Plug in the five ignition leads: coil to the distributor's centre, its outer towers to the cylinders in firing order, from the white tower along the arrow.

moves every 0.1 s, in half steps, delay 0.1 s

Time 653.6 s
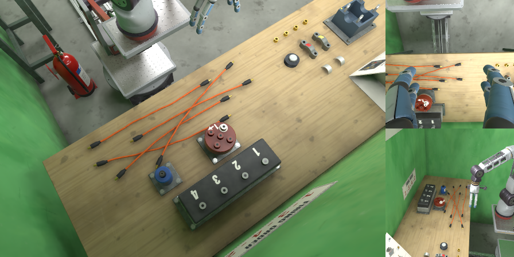C570 R511667406500600500582500557126t518426647i518574647m482574647r482426647e435570450

hold
B495500500
B482500500
B468500500
B462500500
B468500500
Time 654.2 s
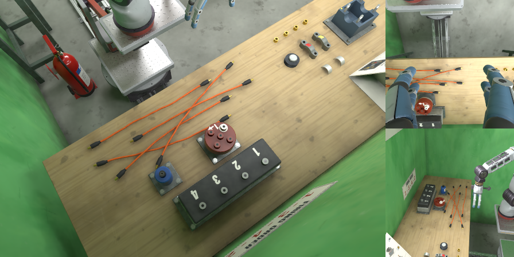C570 R506667414500600500582500557126t518426647i518574647m482574647r482426647e431570455

B484500500
hold
hold
hold
hold
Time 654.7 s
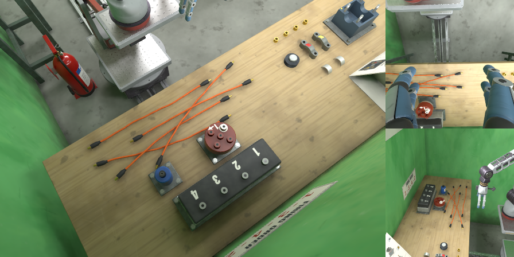C570 R503667419500600500582500557126t518426647i518574647m482574647r482426647e426570462

hold
R502504496500496500500t500501500i500499500m500499500r500501500
R507510491500492500500t500505500i500495500m500495500r500505500
R512520483502484502500t500508500i500492500m500492500r500508500
R517528478502478502500t500510500i500490500m500490500r500510500
R522534472502474502500t500510500i500490500m500490500r500510500
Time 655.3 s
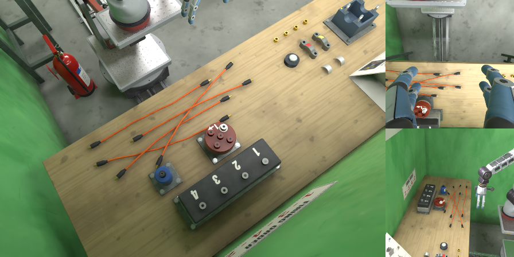C570 R504669417499600501578500562121t518431647i518568647m482568647r482432647e429570460

R522534470502472500500t500508500i500490500m500490500r500510500
R522536468504470500500t500506500i500490500m500490500r500510500
R524536469502470500500t500505500i500489500m500489500r500511500
R524538469502470500500t500506500i500489500m500489500r500511500
R524538469502470500500t500507500i500489500m500489500r500511500
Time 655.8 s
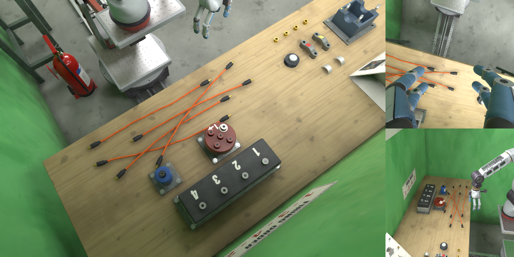C570 R510679409498600503559499580093t518444647i518553647m482553647r482447647e442572452

R524538469502470500500t500508500i500489500m500489500r500511500
R524536469500470498500t500508500i500489500m500489500r500511500
R524536469500470498500t500508500i500489500m500489500r500511500
R524538469500470498500t500508500i500488500m500488500r500512500
R524538467500470498500t500508500i500488500m500488500r500512500
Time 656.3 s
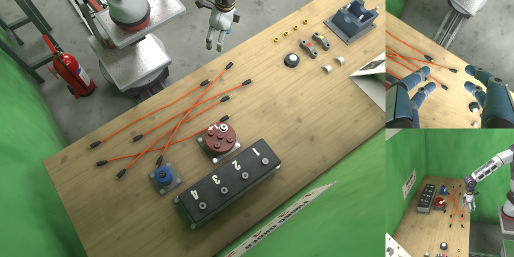C570 R517689401497600504534497594065t518456647i518536647m482536647r482464647e453575443

R524536467500470498500t500509500i500489500m500489500r500511500
R526536467500470496500t500510499i500494499m500494499r500506499
R524538469500470496500t500511500i500496500m500496500r500504500
R524538469499470496500t500511500i500498500m500498500r500502500
R526538469499468496500t500511497i500481494m500481494r500519494
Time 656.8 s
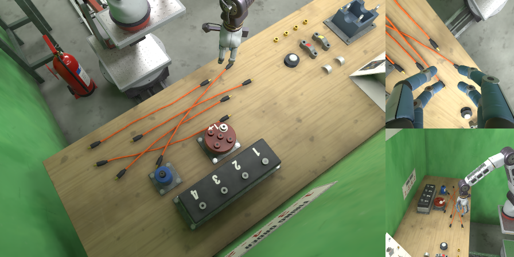C570 R524699392498600504507496600037t518470647i518523647m482523647r482477647e463581435

R526538469499468496500t500501500i500499500m500499500r500501500
R526538467499468496500t500501501
R526536467497470496500t500499501
R526538469497470496500t500501500
R525536473497470496500
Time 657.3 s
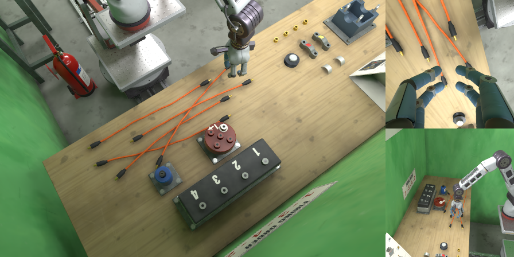C570 R531709383501600503477497597027t518477647i518520647m482520647r482480647e472587427

R521534476498474498500
R516530482498482498500
R510528487498490498500
R505524495
R502522498498498500500
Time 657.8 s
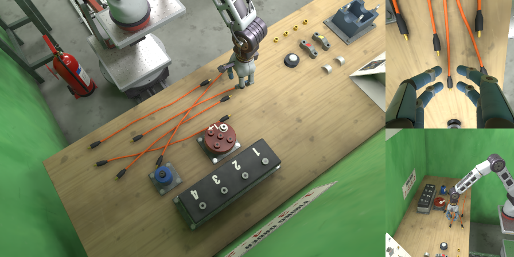C570 R536718377503600502458500591027t518478646i518521647m482521647r482479647e478593421

R500520500
R500516502500500500500
R500512500
R500508500
hold
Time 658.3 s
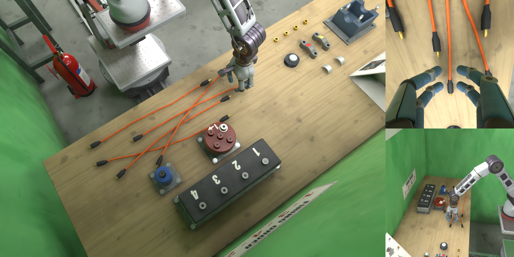C570 R536723377503600501457500590027t518478646i518521647m482521647r482479647e481595419

hold
hold
R502508502
R502518502
R502524502500502500500
R502524502t500501500i500498500m500498500r500502500
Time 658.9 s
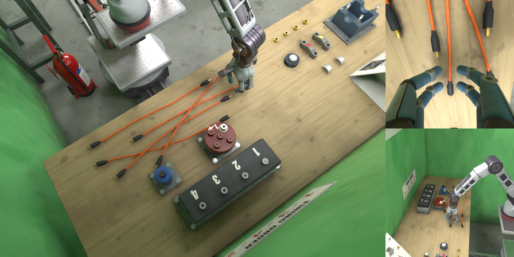C570 R537725378503600501457500590027t518478646i518521647m482521647r482479647e482596419

R502520500t500505500i500495500m500495500r500505500
R500516500
R500510500t500502500i500499500m500499500r500501500
Rt500508497i500487495m500487495r500513495
Rt500516493i500475489m500476489r500524489
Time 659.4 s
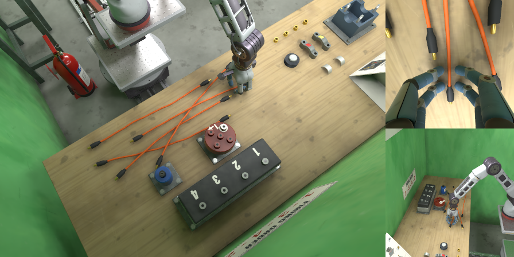C570 R537729378503600501458500591019t518482646i518518646m482517647r482483647e484599417

Rt500531482i500456471m500457470r500543470
Rt500538470i500451452m500450450r500550450
R500498500t500539469i500451450m500450449r500550449
Rt500537472i500452454m500451454r500548454
Rt500532478i500456463m500455463r500544463
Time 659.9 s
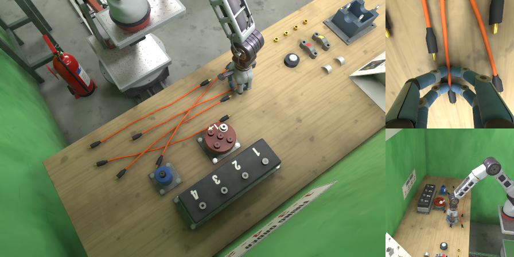C570 R537730378503600501458500591002t518490643i518508643m482509643r482492643e484599417

Rt500528483i500461471m500460471r500539471
Rt500523487i500467478m500466478r500533478
Rt500517492i500474486m500473485r500526485
hold
Rt500518491i500474485
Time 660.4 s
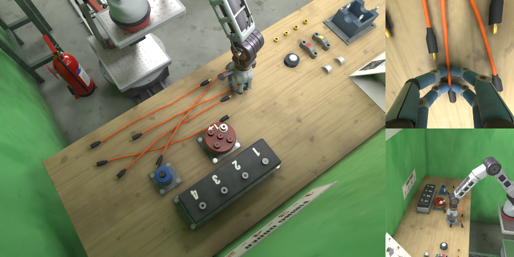C570 R537730378503600501458500591002t518489644i518508643m482509644r482492644e484599417

Rt500519491m500472484r500527484
R500496500i500474484
R500486500
R499472492498496502500
R496456481493492505500t500520490i500473484m500471484
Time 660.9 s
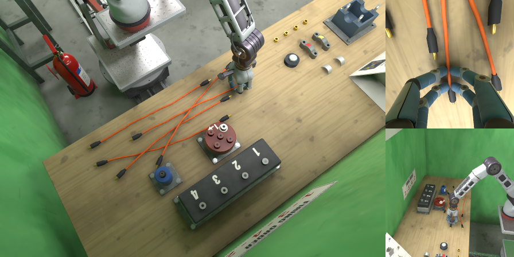C570 R537729378503600501458500591003t518489644i518507644m482509644r482492644e483598418

R491446461484484512500
R485438438473476519500m500471483r500528483
R482436419464470528500t500522488i500470480m500468480r500532480
R481434409458466533500t500527484i500464474m500463474r500537474
R479436405455466537500t500531480i500459468m500458467r500542467
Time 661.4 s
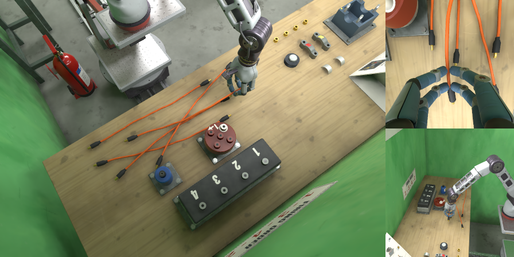C570 R534714364491598482442509581002t518489645i518508644m482509645r482491644e480594421

R480438403453468539500t500534476i500455461m500454460r500546460
R479438405453470541500t500538471i500452453m500451453r500549453
R481438405453472541500t500540467i500450447m500449446r500551446
R479440407451474540500
R479442407450474542500
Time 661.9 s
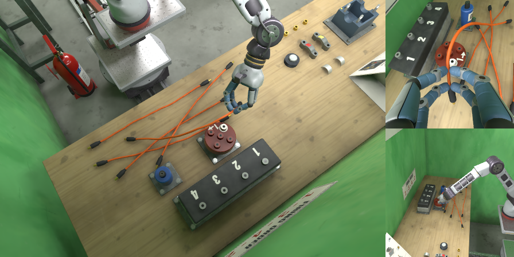C570 R528696337472575440417513555002t518490644i518507644m482508644r482492644e483596421

R480448413453476541500m500449447
R485462424457478535500
R489484442467484526500
R492504463478490515500
R496516481489494509500
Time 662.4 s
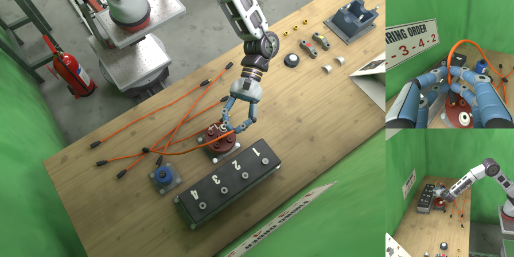C570 R524684315469535412406502534002t518490644i518507644m482508644r482492644e486601415

R497518494
R500514498498498502500
R500506500
Rt500538470i500451451m500450451r500550450
R500500500t500534476i500455460m500454460r500546459
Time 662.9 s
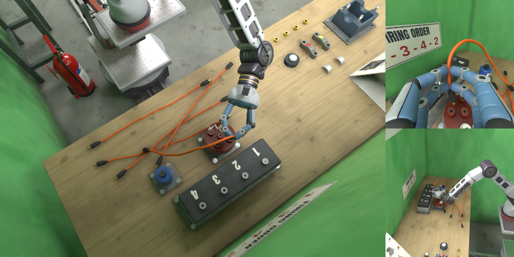C570 R523687312471529409405500531002t518490644i518507644m482508644r482492644e487604413

Rt500530481i500459468m500459468r500541468
R501504504494500499500t500525486i500465476m500464476r500535476
R504508515486500498500t500519490i500472483m500471483r500528483
R507514521478500497500t500522488i500469480m500468480r500531479
R507516521476500497500t500527484i500464474m500463474r500537473
